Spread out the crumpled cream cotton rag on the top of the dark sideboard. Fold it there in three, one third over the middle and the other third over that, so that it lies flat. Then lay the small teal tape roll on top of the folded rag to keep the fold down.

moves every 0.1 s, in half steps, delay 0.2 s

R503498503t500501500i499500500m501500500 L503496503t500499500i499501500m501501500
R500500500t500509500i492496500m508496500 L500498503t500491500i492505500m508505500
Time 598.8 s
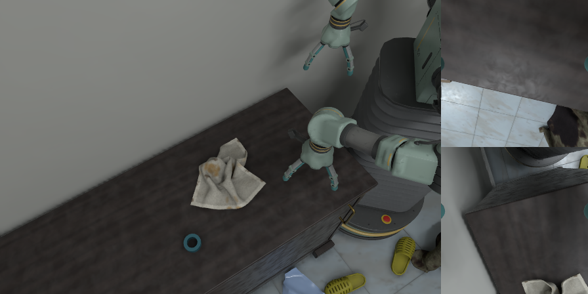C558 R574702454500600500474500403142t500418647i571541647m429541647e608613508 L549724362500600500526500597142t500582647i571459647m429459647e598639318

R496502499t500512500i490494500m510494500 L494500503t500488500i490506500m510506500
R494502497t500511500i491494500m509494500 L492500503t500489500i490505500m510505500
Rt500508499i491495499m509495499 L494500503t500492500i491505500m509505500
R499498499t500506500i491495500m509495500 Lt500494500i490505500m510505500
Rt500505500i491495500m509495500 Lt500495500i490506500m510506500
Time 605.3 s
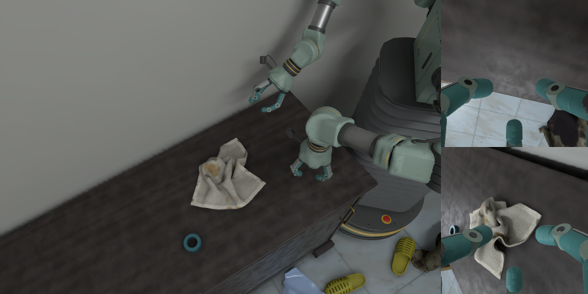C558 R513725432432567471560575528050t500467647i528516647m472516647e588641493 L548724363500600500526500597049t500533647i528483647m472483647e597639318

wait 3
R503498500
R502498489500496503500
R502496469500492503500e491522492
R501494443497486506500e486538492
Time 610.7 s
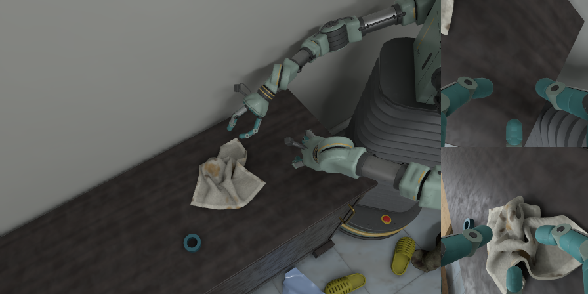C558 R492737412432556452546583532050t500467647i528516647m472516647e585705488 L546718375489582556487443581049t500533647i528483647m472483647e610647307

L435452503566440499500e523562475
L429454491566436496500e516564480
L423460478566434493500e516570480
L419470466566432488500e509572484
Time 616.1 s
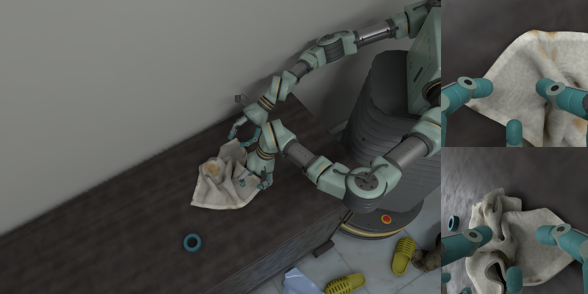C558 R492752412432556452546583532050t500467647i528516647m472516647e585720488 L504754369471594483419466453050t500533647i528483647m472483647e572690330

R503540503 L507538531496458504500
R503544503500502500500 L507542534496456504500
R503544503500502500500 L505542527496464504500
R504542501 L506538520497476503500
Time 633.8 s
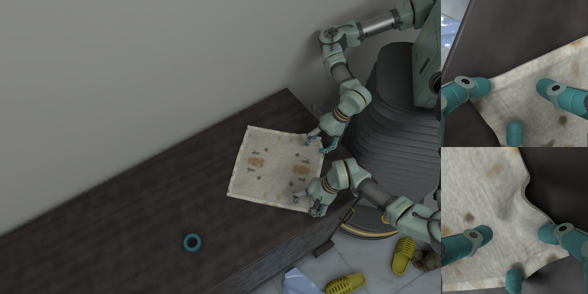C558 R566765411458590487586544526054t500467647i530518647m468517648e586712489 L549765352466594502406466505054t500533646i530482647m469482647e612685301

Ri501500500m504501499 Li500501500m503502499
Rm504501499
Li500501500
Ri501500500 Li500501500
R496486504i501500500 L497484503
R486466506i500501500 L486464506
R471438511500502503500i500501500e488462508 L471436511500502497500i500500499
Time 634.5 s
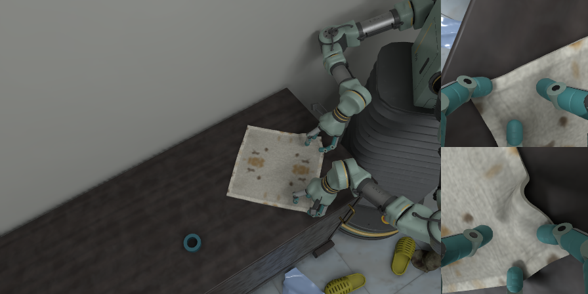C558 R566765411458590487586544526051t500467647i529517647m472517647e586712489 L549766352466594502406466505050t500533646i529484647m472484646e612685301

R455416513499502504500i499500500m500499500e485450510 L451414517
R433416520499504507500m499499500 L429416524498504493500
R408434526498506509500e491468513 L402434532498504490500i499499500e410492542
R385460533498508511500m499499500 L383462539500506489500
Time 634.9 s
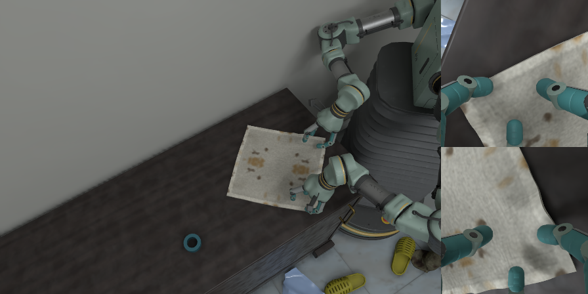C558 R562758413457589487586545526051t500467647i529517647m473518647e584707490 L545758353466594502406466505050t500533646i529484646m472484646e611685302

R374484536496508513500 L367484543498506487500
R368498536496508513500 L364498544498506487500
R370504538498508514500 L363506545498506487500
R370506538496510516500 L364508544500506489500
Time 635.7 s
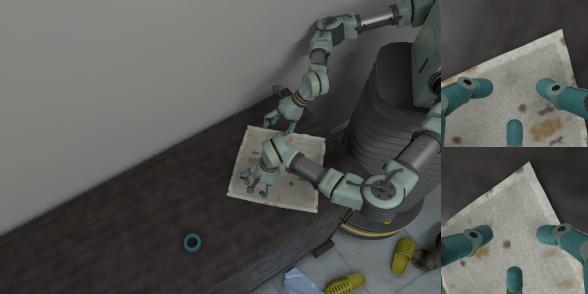C558 R524751423445583489581556517050t500467647i529517647m472516647e583705494 L506752366480598502403480512050t500533646i528483646m472484646e577685325

R430502520 L426504524498504496500
R454500515499502507500 L453500516498502496500
L476498508499502499500
hold
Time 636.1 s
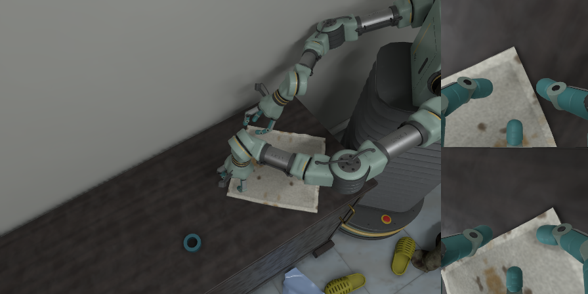C558 R507753428441580490579560513050t500467647i529517647m472516647e583705491 L489754371485599502402485515050t500533646i528483646m472484646e564688344

R501496501
hold
hold
hold
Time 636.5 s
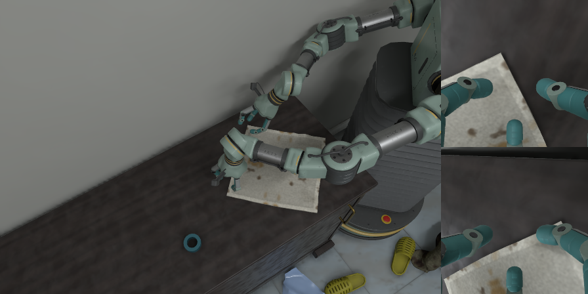C558 R504753428439579490578562513050t500467647i529517647m472516647e583705490 L485754372486599502402486516050t500533646i528483646m472484646e561688349

hold
R506512500499502504500 L500512500500502500500
R506528497499504507500 L496528499500504500500
R507542495499506510500 L493542496
R507544495498506511500 L494544497500504500500
R506542497 L497540497499504501500
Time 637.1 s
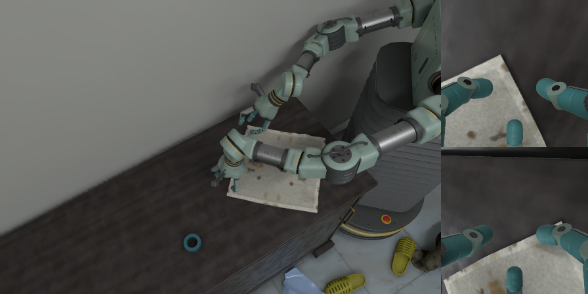C558 R504754428438578491577563512050t500467647i529517647m472516647e584706490 L485756372486599502402486516050t500533646i528483646m472484646e561689350

R507538498 L500534500
R504532501 L501530501
R504528501t500505500i496497500m504498500 L504526501t500497500i497502500m503502500e491514522
R504520498t500503499i496497499m504498499 L506516503t500496500m504502500
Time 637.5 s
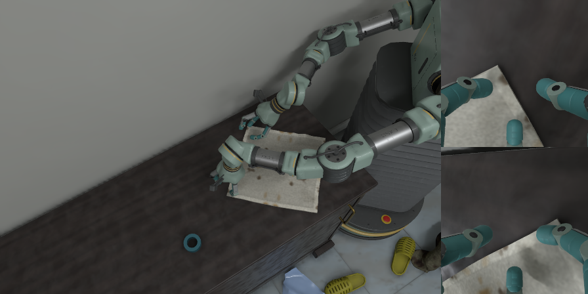C558 R504762428434575492574567509050t500467647i529517647m472516647e585712489 L483763371486599502403486519050t500533646i528483646m472484646e560694353

R504512496t500507498i491495497m509495497 L509508505t500496500i496502500
R505506494t500505500i495498500m504498500 L510500510t500496500i496502500m504502500
R503504494t500503499i496499499m503499499 L512500511t500496500m504502500
R503502494t500500501i500501502m500501502 L512500511t500496500i497502500
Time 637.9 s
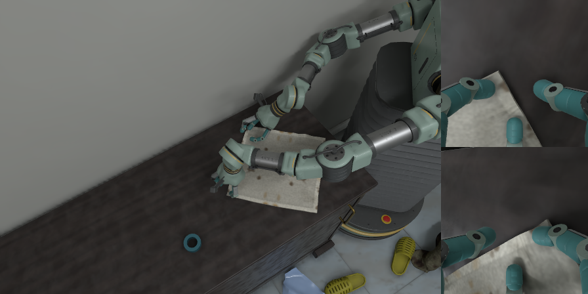C558 R504765427434574492574567509040t500471646i525513646m476513646e586714488 L483767371486599502403486519043t500530646i526485646m475486646e560695354

R504502493t500503501i497500501m502499501 L512500511t500496501i497502501m503501501
R504502493 L512500511t500496501i497501501m503501501
R504504493t500507500i496500500m502499501 L512500511t500495500i493503501m503501501
R504504493i496499501m502499501 L512500511t500494499i495501500m503502500
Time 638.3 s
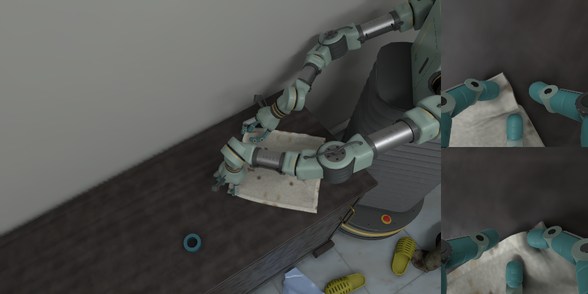C558 R504766426434574492574567509032t500474646i521511646m480511645e586714486 L485767373486599502403486519033t500525646i523488646m480489646e560695353

R504504493t500505500i493498501m506498501 L512500511t500494500i492503500m504502501
R504504493t500505500i496500501m503500501 L512500511t500495500i495502500
Rt500505500i495500500m503499501 L510500510t500495500i496501500m503501500
R504504498t500505500i495500500m503499501 L510500507t500495500i496501500m504502500
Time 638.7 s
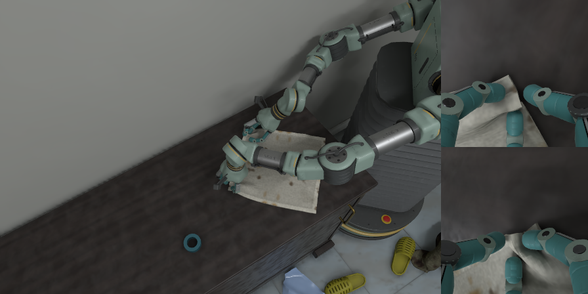C558 R504767425434574492574567509020t500481646i516507646m485508646e587714485 L486767374486599502403486519020t500518646i517491646m485492646e561694352

R506504500t500505500m503499501 L510500504t500495500i496501501
Rt500505500i496500501m503499501 Lt500495500m503501501
R506504503t500505500i496500501m504500501 L508500500t500494499i496501500m503502500
Rt500506499i495500500m505500500 Lt500494499i495502500m504502500
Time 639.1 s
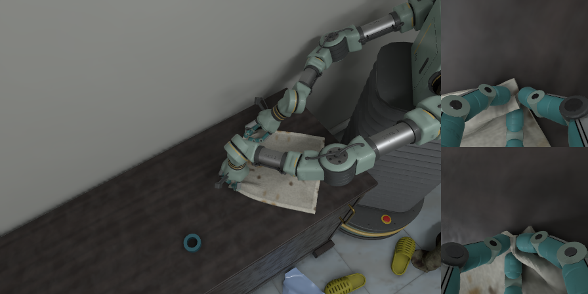C558 R505767424434574492574567509008t500487647i511504646m489504646e587714484 L487767375486599502403486519009t500513647i512494646m489494646e561694351

R504502504t500507499i493499500m506499500 L506500500t500493499i494502500m505503500
R503488503t500503498i497501499m506499499 L506488500t500498499m503502499
R503474503t500508496i491498496m508498496 L504474501t500493497i493502497m506503497
R501466501t500514493i484494491m514494492 L504466501t500487494i486506492m514507492
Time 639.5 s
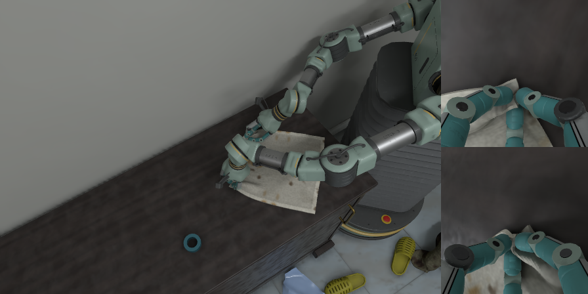C558 R505767424433574492574567509006t500488649i511503648m490503647e587715485 L487767375486599502403485519006t500511648i510496648m490495648e561694350

R503462503t500518491i478490487m519491488 L504460501t500483491i481510487m520511487
R506472503m518491488 L506470503t500483491i480511487m520512487
R506482503
hold
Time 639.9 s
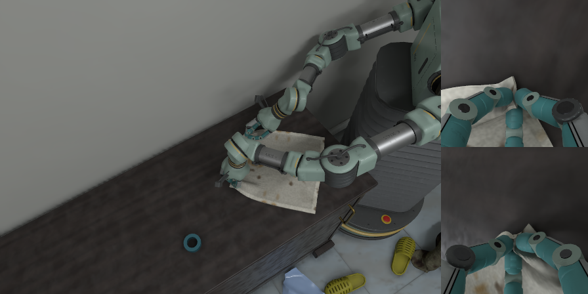C558 R505764424434575492574567509003t500491648i511504648m493503647e586713486 L487763375486599502403486519004t500509648i509495648m490494648e562692349

hold
L503496500
hold
hold
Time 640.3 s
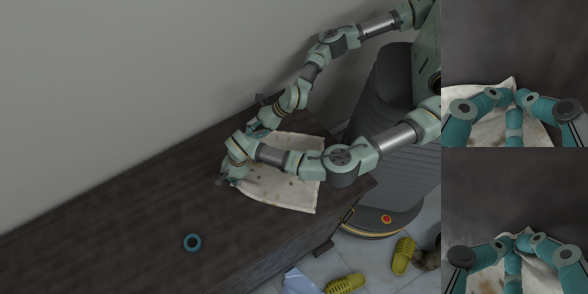C558 R505762424434575492574567509003t500491647i510505648m493502646e586712486 L488761375486599502403486519004t500509648i509495648m490494648e562691349

hold
L504494501
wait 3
R517480497502500507500 L520480496505500513500
R531464493503500514500 L538464491508500527500
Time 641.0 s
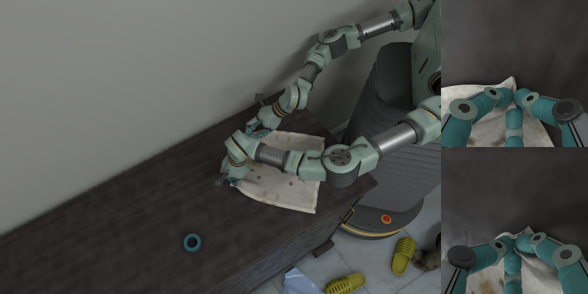C558 R505762424434574492574567509002t500491647i510505648m493502646e586712486 L488761375486599502403486519004t500509648i509495648m490494648e562691348

R543452488505500521500 L555452485511500538500
R550448487507502522500 L562450486513500545500
R550456487507502522500 L562458486515500546500
R549466488508500524500 L559468489515500546500
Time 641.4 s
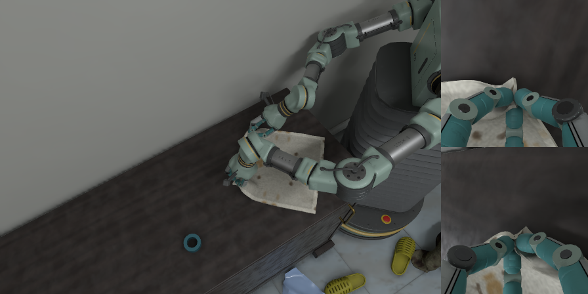C558 R509757422429570493569572511002t500491647i510505648m493501646e586712488 L492757373473596506406472518004t500509648i509495648m490494648e568689337

R546478488507500525500 L558478488515502546500
R546486488507500525500 L556484489515502546500
R546492488505500524500 L558490488515502546500
R546494488507500522500 L556494486516500547500
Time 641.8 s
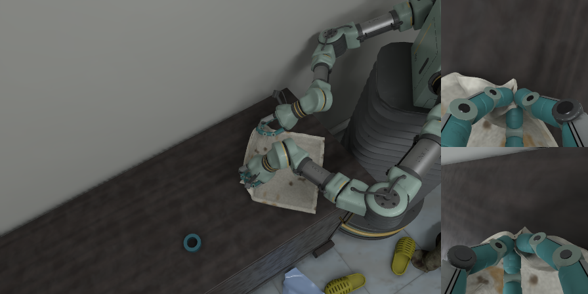C558 R516752420420560496559580514002t500491647i510505648m493501646e586714489 L500752371449585513416448515004t500509648i509495648m490494648e582689320

R546500488507500522500 L556500486513500548500
R546504488508500524500 L555506488513500548500
R546512488507500522500 L553512489513502548500
R545516487507500522500 L553516489513502545500
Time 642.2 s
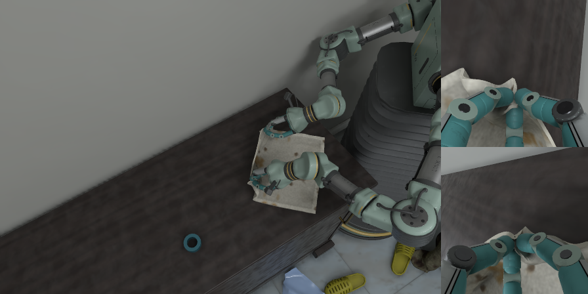C558 R523751418413550498549586517002t500491648i510505648m494501646e588719489 L508751368429568519432427509004t500509648i509495648m490495648e596691310

R543524488507500522500 L552522488513502545500
R543526488507500522500 L552526488512502543500
R542530490505500521500 L551528490511502541500
R539528490505500518500 L545526493511502538500e522536496
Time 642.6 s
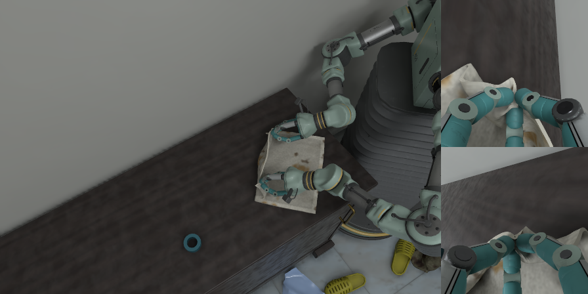C558 R529754416408538500538590520002t500491647i510505648m494501646e592726486 L516754366415548523452413504004t500509648i509496648m491495648e605693305

R531520496503500514500t500511493i483491489m512496492 L535518494510502528500t500488493i485508490m515509490e514530499
R523510499t500496497i498500495m498504498 L522508493t500503497i500499496m501500496
R514502505t500486499i514509499m482513501 L512500492t500519499i515490499m486491499
R510500507t500482500i518511500m478516502 L507498493t500517499i519488500m481489500
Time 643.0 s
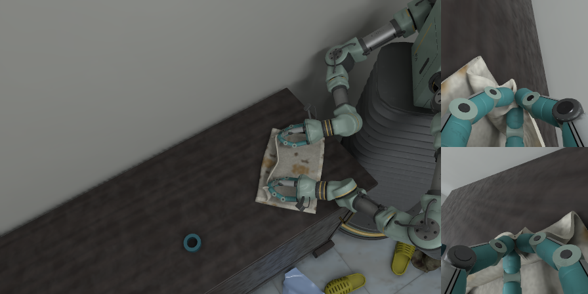C558 R535758415404529501529593523002t500491647i510505648m494500645e596732484 L522758364408530526469405499004t500510648i509496647m490495647e609698304

R509498508t500479501i519511501m479515502 L505498494t500520500i520487501m480488501
R509498508t500487500i510506500m489507500 L505498494t500510500i510494500m489494500
R509496508m496502500 L504496493m496498500
R510498507 L504496493
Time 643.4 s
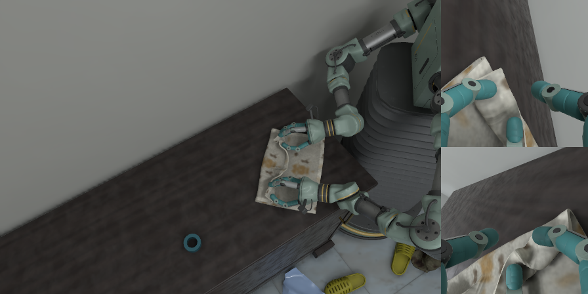C558 R536758415404529501528593523046t500470647i527516647m473516647e596733485 L523758363408528527471404498046t500530646i527484647m473484647e610698303

R510496507 L504496493m501500500
R510498507i499500500 L504496493
R512496505499500499500 L507496493499500499500
R514494502498500496500 L512494492497500492500
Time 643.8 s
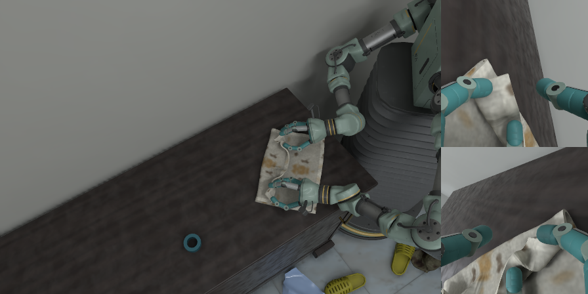C558 R538758416404529501528593523051t500467646i529517647m471516646e597734485 L524758362408528527471404498051t500533647i529483646m471483647e611697303

R521490498497500492500 L520490494495500485500
R528488496495500487500 L527484492492500476500
R537486493495500485500 L532482492490500469500
R539484493495500482500 L536480490489500465500
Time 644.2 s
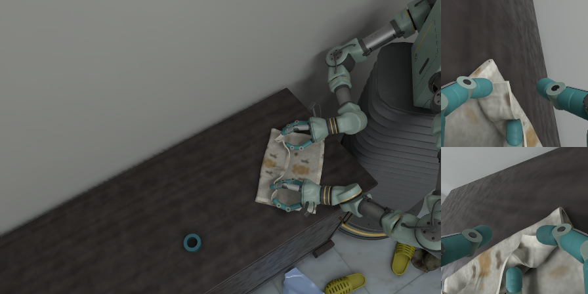C558 R540758416405531500531593522051t500467646i528517646m471516646e597735486 L525758360409533526466406500050t500533647i529483646m471483647e612695302

R538484491495500482500 L538482491490500464500
R535484492495500485500 L535482492490500466500
R537486493497494483500 L537486493492500473500
R541490497496486480500e499498513 L542490493494500483500
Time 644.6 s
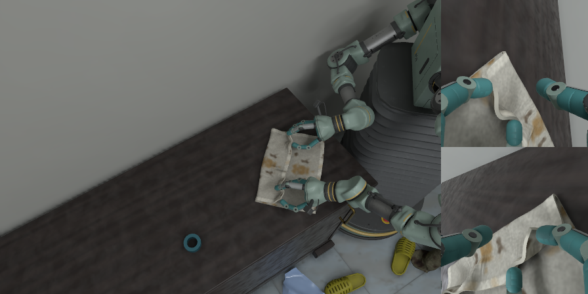C558 R545756415409540499540590520051t500467646i528517646m471516646e599738485 L531756358417551523449414505050t500533647i529483646m471483647e616687300

R545492498496478475500 L549494494494498492500
R547494500496474472500 L555494494494498497500
R548494498496470472500 L556494495493498499500
R549494497496470472500 L555496494493498499500
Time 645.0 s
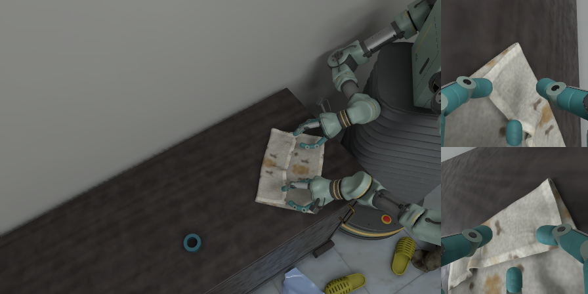C558 R552755413414550492548585521051t500467646i528517646m471516646e600739487 L537755357422559521441420508050t500533647i529483646m471483647e619681299

R548494498496470472500 L555496494493496499500
R549494497496470472500 L553496492493496499500
R545494498498472473500 L552496494
R542494498498474476500 L546494494496498499500
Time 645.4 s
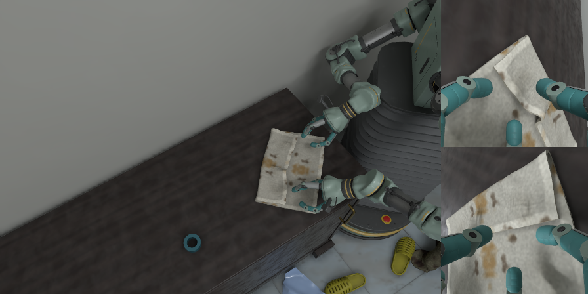C558 R560755412426563477557577528051t500467646i528517646m471516646e599737493 L546755355422560517441420510050t500533647i529483646m471483647e622677298

R531494499498482482500 L537496496
hold
hold
R504498501499498499500
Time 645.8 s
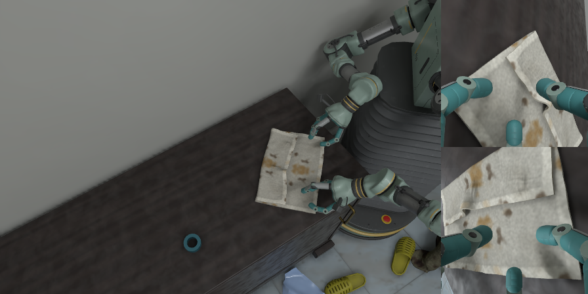C558 R566755412438571467562570535051t500467646i528517646m471516646e597734498 L553754354422561515440421511050t500533647i529483646m471483647e624674298

hold
hold
R503496503500500500500
hold
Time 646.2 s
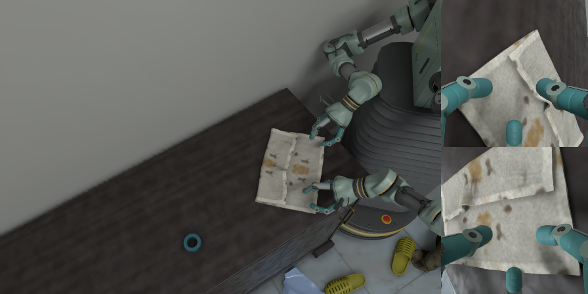C558 R566755411439572466562570535051t500467646i528517646m471516646e597733498 L553755354422561515440421511050t500533647i529483646m471483647e625674298

hold
R503498500
hold
L501498501
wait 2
R482498502501508499500 L481500509497500497500
R459498503501516496500 L458500516497502494500
R431498504501528496500 L430500528497502489500
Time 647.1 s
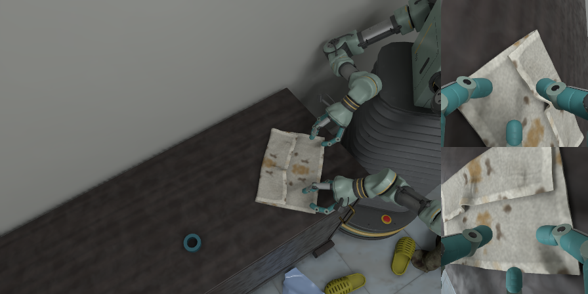C558 R566755412439572466563570535051t500467646i528517646m471516646e597733498 L553755354422561515440421511050t500533647i529483646m471483647e625674298

R412500503503534494500 L412500533497504486500
R405500505503538494500 L404500539498504485500
R405502505503538494500 L407500539497504486500
R421504506501532496500 L421502536498504487500
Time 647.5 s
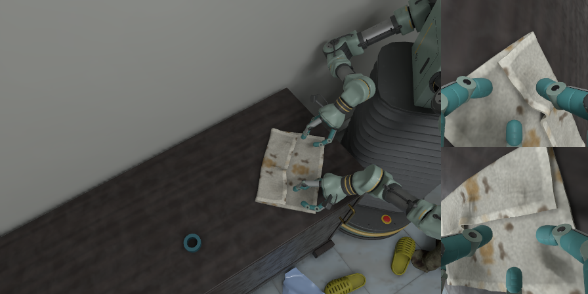C558 R557755412437573474568568528051t500467646i528517646m471516646e595731495 L544755357425565514436424513050t500533647i529483646m471483647e620679299

R438508505501526496500 L439506528498504490500
R461516504500516497500 L461514519
R478522504501510499500 L476520511
R490522502 L492524506
